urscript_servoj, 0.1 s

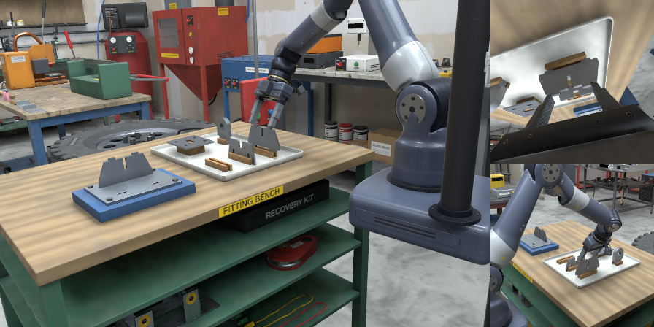R joints 13 41 80 34 68 -112, 549 2 106, 6 52 -85, -99 12 0, 76. Torso joints 503. Base. Camera -311 961 393, 67 -68 -31, -72 -69 -5
servoj([0.2348, 0.7104, 1.3951, 0.5941, 1.1810, -1.9586])
rq_move(80)
set_torso([0.503])
set_base([0.000, 0.000, 0.0000])

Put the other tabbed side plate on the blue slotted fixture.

servoj([0.2321, 0.6430, 1.3538, 0.5753, 1.2670, -1.8903])
rq_move(102)
set_base([0.000, 0.000, -0.0002])
